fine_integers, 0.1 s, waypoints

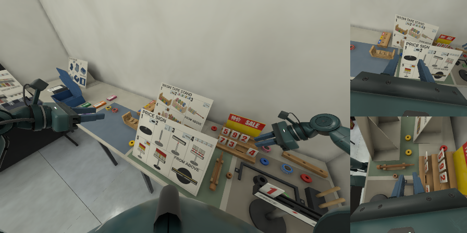R 428 -393 1013, 27 58 -77, 92 -39 3, 22. L 457 271 1178, 69 -54 -48, -62 -79 0, 50. Base. Camera 114 -3 1445, 76 -3 -65, -4 -100 0
42810,-39314,101283,-22145,-14771,-8284,2203,45671,27102,117800,23105,-7988,13742,4980,0,0,0

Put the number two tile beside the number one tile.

42727,-39356,101320,-22142,-14764,-8307,2203,45679,27013,117786,23121,-8026,13729,4980,-3574,-2453,1479
